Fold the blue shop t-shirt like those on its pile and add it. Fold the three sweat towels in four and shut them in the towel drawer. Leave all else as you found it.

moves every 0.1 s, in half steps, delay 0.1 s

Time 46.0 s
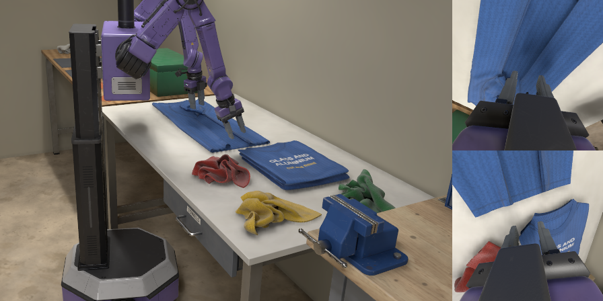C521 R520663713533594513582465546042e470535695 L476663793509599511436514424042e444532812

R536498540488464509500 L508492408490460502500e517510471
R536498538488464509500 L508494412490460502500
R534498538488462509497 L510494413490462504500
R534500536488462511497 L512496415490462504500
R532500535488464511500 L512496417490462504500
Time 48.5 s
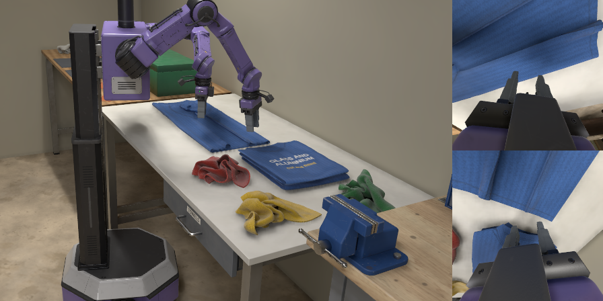C521 R535663731511599507540489591039e483547693 L483661754500600501496501400039e468583832

R519502527494460504500 L525504437498476500500e521500437
R517504529494460504500 L525504439498476500500e519502437
R517506527494460504500 L525508439500478498500e517506437
R517508525494460504500 L525510439500476498500
R515508525496460504500 L527512441500476498500
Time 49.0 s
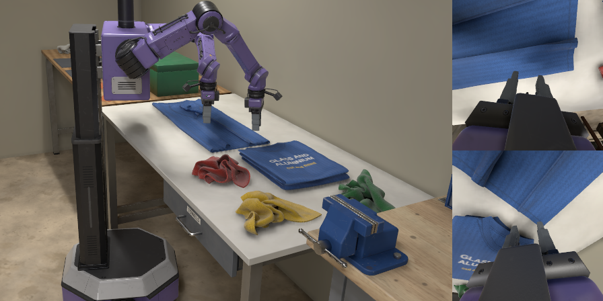C521 R539664736506600505512494599039e487554693 L488662741500600500513501401039e472583819

R513510525496460504500 L525514443498476500500
R513512523496460504500 L523516447498478500500e507514444
R511512523494460504500 L522518449498478500500e505520448
R511514521494460504500 L522520453500476498500
R509516520494460504500 L520522455500476498500
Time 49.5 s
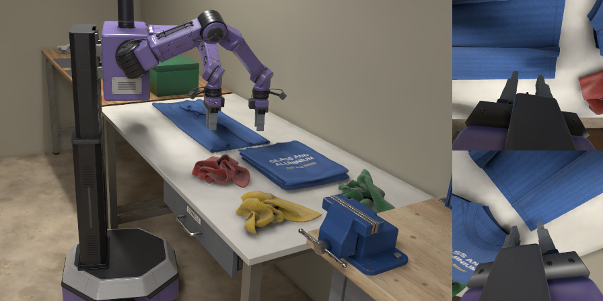C521 R541667741502600503483498599039e491562694 L494666729499600500530500405039e474586807

R507522518496460502500 L518528457500476498500
R507534516496462502500 L514540461500478500500e500538458
R505550514498464502500 L512554467500480500500
R503560512498470500500 L509560476498484500500
R502558508500478500500 L507556484498488498500e497540476
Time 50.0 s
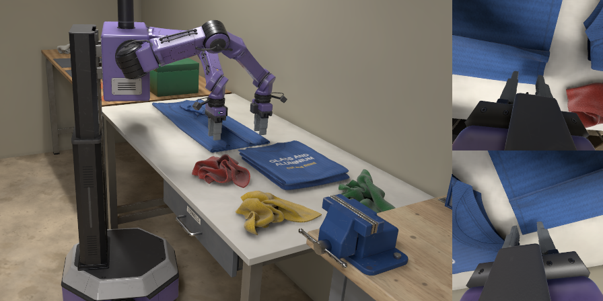C521 R543674744499600500458500591039e494571697 L497675722499600501545501410039e474593798

R500540506500486500500 L504540490
L500522496500496500500
hold
hold
hold
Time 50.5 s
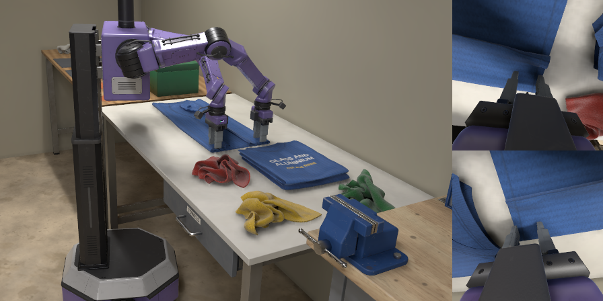C521 R543680745499600500452500588039e495575698 L497680720499600500548500412039e473596796

R500500500
R498502502 L500500500
R498506504 L500504500
R498508504 L500506500
R498508504 L500508500
R500508502 L500508500
R500508500 L500508500
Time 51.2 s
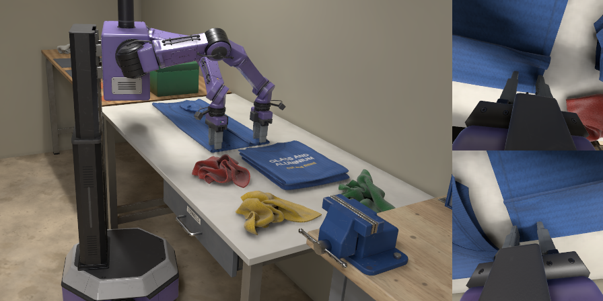C521 R543681746499600500452500588039e495576699 L497681720499600500548500412039e473597796

R500510500 L500508500
R500510500 L500506500
R500510500 L500506500
L500506500
hold
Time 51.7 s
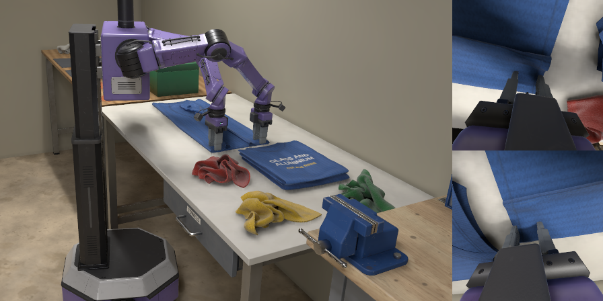C521 R543682746500600500452500588039e495577699 L497682720500600500548500412039e473598795

L500506500500500500500
hold
hold
R500508500
R500508500500500500495 L500506502500500500496
R498508502
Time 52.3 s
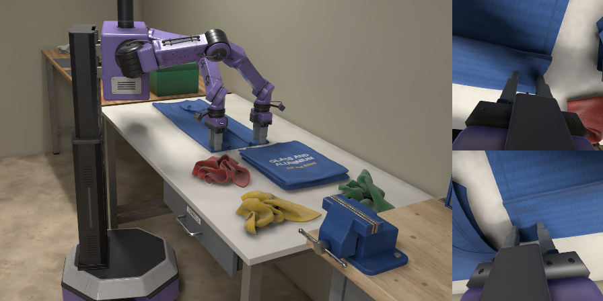C521 R543682746500600500452500588039e495577699 L497682720500600500548500412038e473597795

R498508502500500500490 L498506504500500502492
R496508504
R496508506502500500490 L498506506500500502496
R496508506502500502496 L498506506
R496508506500500502490 L498506506502500500494
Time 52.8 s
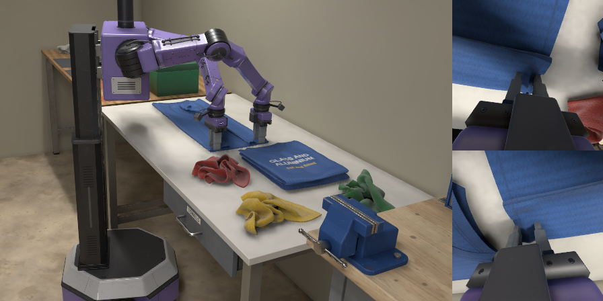C521 R542682747501600500452500588027e495576699 L497682721500600499548499412027e473597796

L496508506
R496508504500500500497 L496508506502500500496
R496508504 L496506508
R496508506500500500495 L498506508500500502494
L498508508
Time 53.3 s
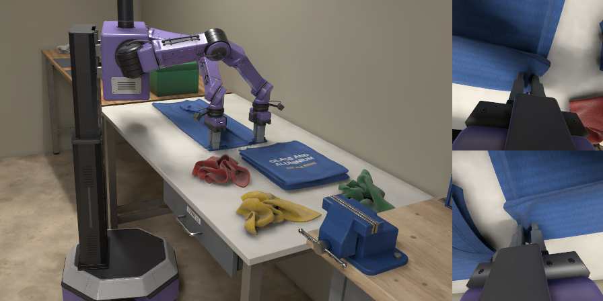C521 R542682747501600500453500588014e494576700 L496682722501600500548500412014e473597797

R496508506500500502495 L498508506500500502496
L496506506
R496508506502500502497 L496506508502500500497
hold
R496508506500500500495 L498508508
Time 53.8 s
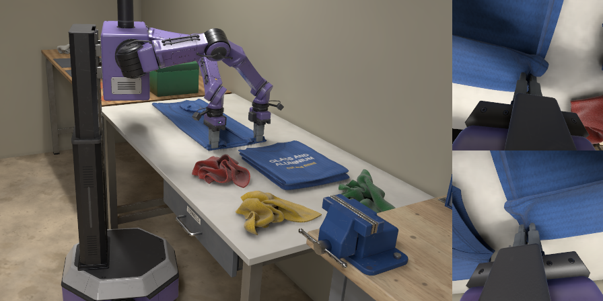C521 R541682748500600500453500588009e494576700 L496682723501600500548500412009e474596798

R496508506500500500495 L498506508500500502500
R496508506 L498506508
hold
hold
hold
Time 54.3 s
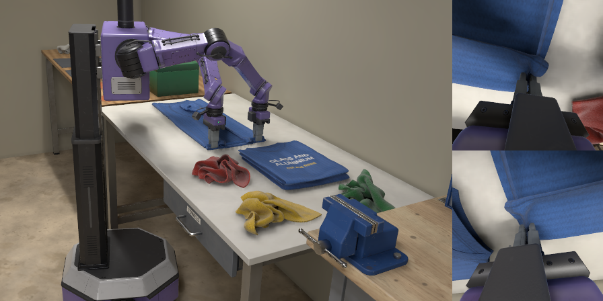C521 R541682749501600500453500588008e494576701 L495682723500600500548500412009e474596799

L500508502
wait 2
R500494500498500500500 L500492502498500498500
R500478500494500498500 L500476502494500496500
R502456498488500497500 L502456502490502494500
R504440494484500493500 L502440500486502493500e504468538
R504432490482500491500 L502432494484502491500e500468540
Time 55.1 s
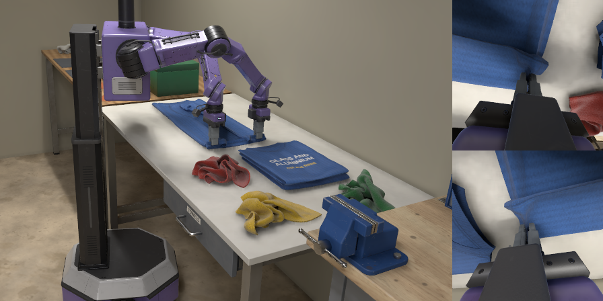C521 R541676749502600495453506588008e493572703 L496676724503600495547494412009e474592803

R507432484479500489500 L505432488479500489500e500474540
R513434473477498489500 L513436475477500489500e499480530
R520438463475500489500 L518438465475500487500e499484522
R526438453475500487500 L524440453475500487500e499486512
R528442449475500487500 L527444447475500487500e500494500
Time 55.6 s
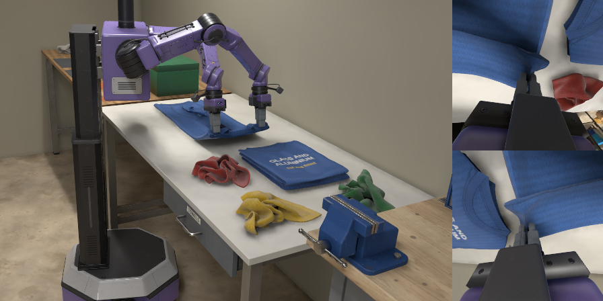C521 R544663743510597480454523586008e488562705 L498663719511597479546476414008e474587809

R529448445475500487500 L529450443475500487500e500498496
R531456442475500487500 L529456443477500487500e501506488
R531462442477500489500 L531462442477500489500
R531466442477500489500 L531466442479500489500
R531470440479500489500 L531470440479500489500
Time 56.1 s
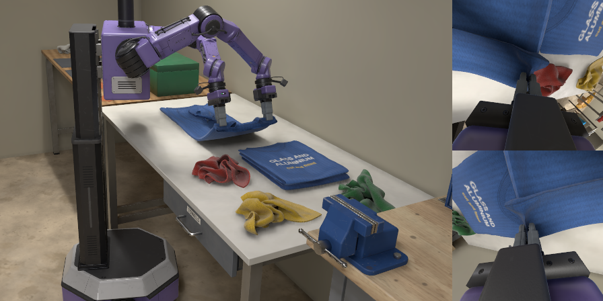C521 R551653731519591464456540580008e486557706 L505653707519591464543459419008e474588806

R533472438479500489500 L531472438481500489500e501514470
R535476434481500489500 L533476434481500489500
R535480434482500491500 L535480434482500491500
R531486442484500493500 L531484442484500491500
R524490457488500493500 L524490455486500493500
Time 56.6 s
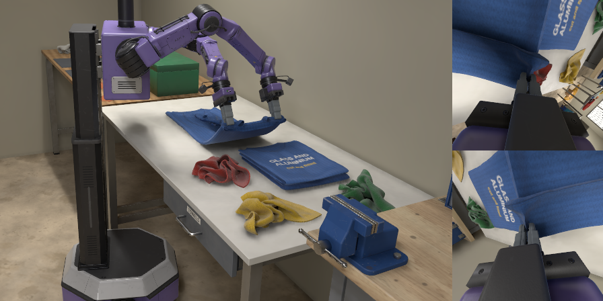C521 R558649718525584452460554574007e485556706 L512649694525584453540447425008e474590799

R513494473 L513494473
hold
hold
R500500500498500500500
hold
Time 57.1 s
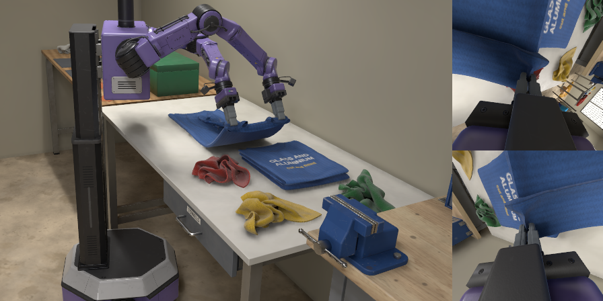C521 R559648715527582450461557572007e485556706 L513648690527582450539443428008e474591797

hold
hold
L500500500
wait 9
R492488510502500500500 L494486510502500502500
R487474523504500502500 L487474523504500502500e501486522
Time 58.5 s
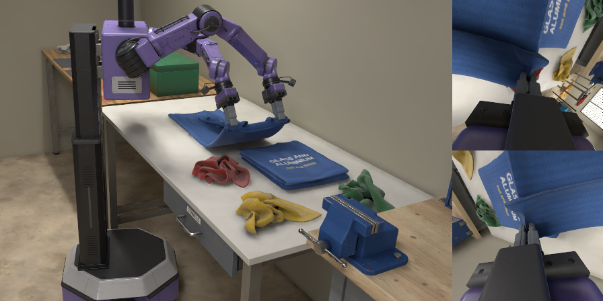C521 R559648715527582449461557572007e485556706 L513648690527582450539443428008e474591798

R478458539506500504500 L478458539506500504500e502472538
R470448551508500504500 L470450551508498506500e500462546
R467444560510500504500 L469444560508498506500e499456552
R465446562510500506500 L467446562510500506500e496456550
R465450564508500506500 L467450564510500506500e494458550
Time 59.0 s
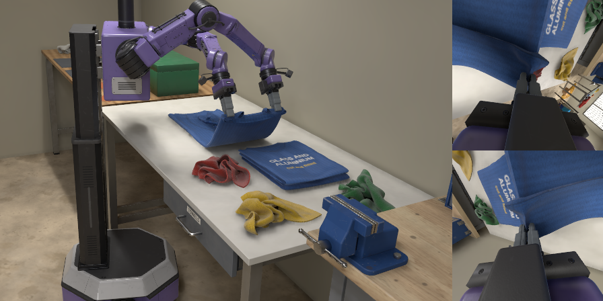C521 R554639724525585454460552575007e481550706 L509639699525585454541447425008e474584807

R465456566508500506500 L465456564510500506500e492462550
R465462566508500504500 L465462566510500506500
R463468568508500506500 L463466568510500506500
R461470570510500506500 L463470572510500506500
R461472570508500506500 L461472572508500506500e481470561
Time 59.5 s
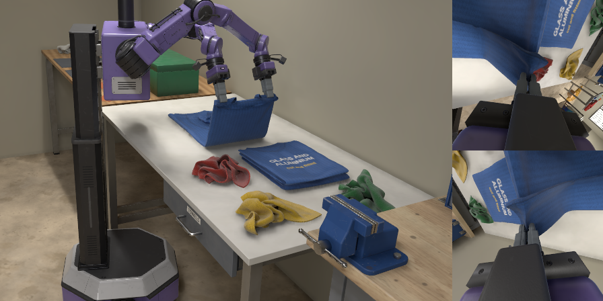C521 R547631738522589459458546578007e477547710 L501630713522589460542454422008e471575818

R461474572508500504500 L462474574508500506500e479476561
R462476574508500504500 L460476576508500506500e477480561
R460478576508500504500 L460478578510500506500e475480559
R460478578508500506500e495508520 L460480578510500506500
R458482578508500506500e501512516 L458484578508500506500
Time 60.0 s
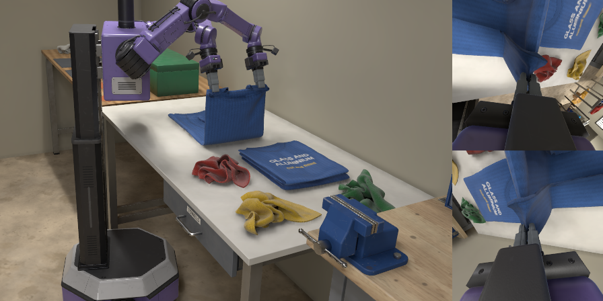C521 R539625753519592465456540581007e474547715 L493625728519592465544460419008e466571831

R460486576508500506500e509518512 L460486578508500506500
R465492566508500504500e510518510 L465492568508500506500
R472496551e506516510 L473496553
R483498531504500502500 L483498531
L493500514
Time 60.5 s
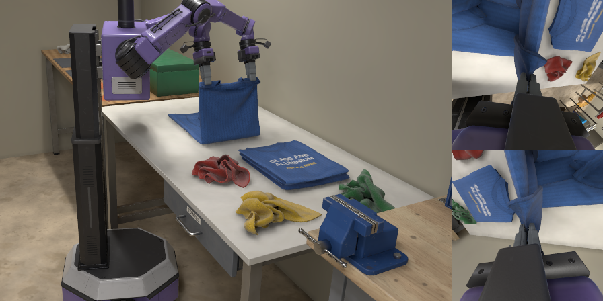C521 R531623767517594469455535582007e475550717 L486623742517594469545465418008e460569841

hold
hold
hold
hold
R500500498 B500500501
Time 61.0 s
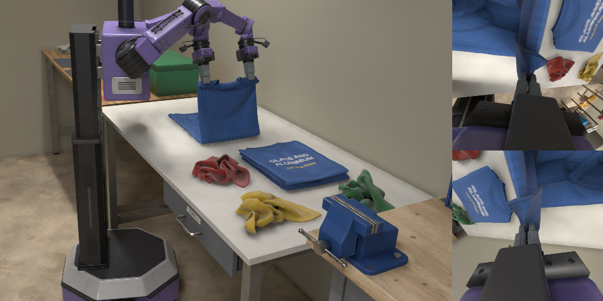C521 R531623768516594470455534583007e476550717 L486623743516594470545466417008e460569842

L500500498 B500500503
R500500496 L500500496 B500500505
R500500494500502500500 B500500506
R502500492 L500500494500502500500 B500500507
R503500488500504500500 L500500492 B500500509
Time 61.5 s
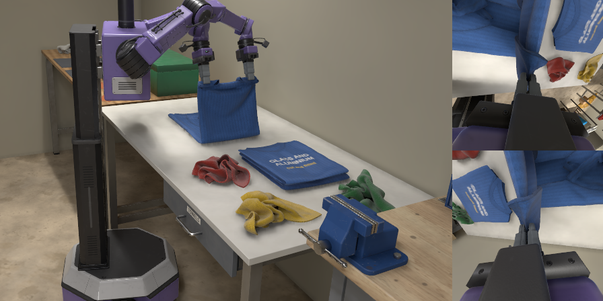C521 R530623769517594470454534582007e476550718 L486623744517594470546466418008e459569842

R503498486 L500500490500504500500 B500500511
R503498482500504500500 L499500488500504500500 B500500512
R503498478500504500500 L499498486500506500500 B500500513
R505500474500506500500 L499498484500506500500 B500500514
R505500472500506500500 L499500480500506500500 B500500515
